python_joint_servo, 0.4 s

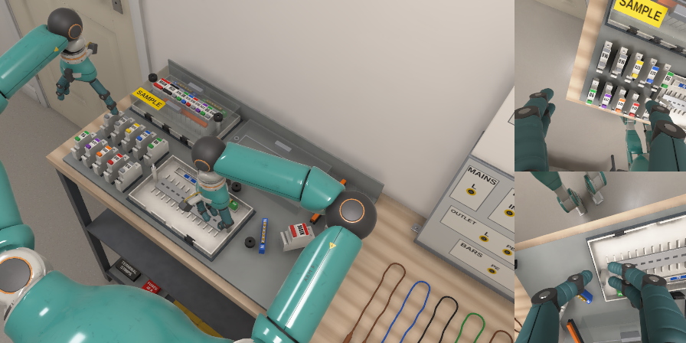R joints 136 49 -81 108 113 -90 27, 415 -22 119, -2 -5 -100, 47 88 -6, 21, tips 0 -20 145, 12 19 147, -12 19 146. L joints 133 81 -87 70 -75 104 -72, 576 400 187, 0 0 -100, 0 -100 0, 126, tips 0 75 145, 12 -74 147, -12 -74 147. Torso joints 351. Base. Camera -137 -274 1126, 57 17 -80, 35 -93 6
right.servo_j([2.382, 0.852, -1.411, 1.891, 1.964, -1.576, 0.463])
right.gripper.move(0.021)
right.move_thumb(0.000, -0.020, 0.145)
right.move_index(0.012, 0.019, 0.147)
right.move_middle(-0.012, 0.019, 0.146)
left.servo_j([2.321, 1.416, -1.513, 1.213, -1.304, 1.810, -1.258])
left.gripper.move(0.126)
left.move_thumb(0.000, 0.075, 0.145)
left.move_index(0.012, -0.074, 0.147)
left.move_middle(-0.012, -0.074, 0.147)
torso.move(0.351)
base.move(0.000, 0.000, 0.000)

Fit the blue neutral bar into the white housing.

right.servo_j([2.430, 0.907, -1.493, 1.893, 1.974, -1.568, 1.027])
right.gripper.move(0.022)
left.servo_j([2.318, 1.416, -1.514, 1.214, -1.304, 1.808, -1.258])
torso.move(0.352)
